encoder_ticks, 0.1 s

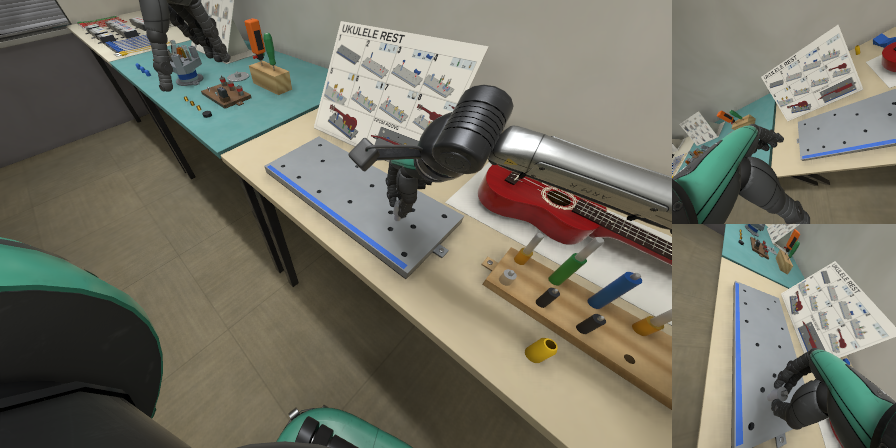R joints 86 21 -81 104 -127 74 -127, 480 89 124, -1 0 -100, 85 52 -1, 13, tips 15 31 124, 24 58 125, 6 59 126, -10 43 56, -22 42 51. L joints 4 90 36 109 89 -85 19, 448 419 325, 0 -1 -100, -100 0 0, 96, tips 15 12 123, 21 -106 124, 4 -106 125, -13 -107 122, -28 -104 102. Torso joints 238. Base. Head 25 42. Camera 132 35 464, 58 31 -75, 41 -91 -6
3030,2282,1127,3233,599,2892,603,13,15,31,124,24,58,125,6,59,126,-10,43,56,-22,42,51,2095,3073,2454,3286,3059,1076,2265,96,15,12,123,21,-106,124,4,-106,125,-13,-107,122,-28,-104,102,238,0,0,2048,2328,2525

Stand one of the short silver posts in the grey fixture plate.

3012,2285,1110,3192,555,2889,656,0,16,40,122,23,52,124,6,56,125,-10,43,55,-21,41,51,2095,3073,2454,3286,3059,1076,2265,96,15,12,123,21,-106,124,4,-106,125,-13,-107,122,-28,-104,102,238,0,0,2048,2328,2525
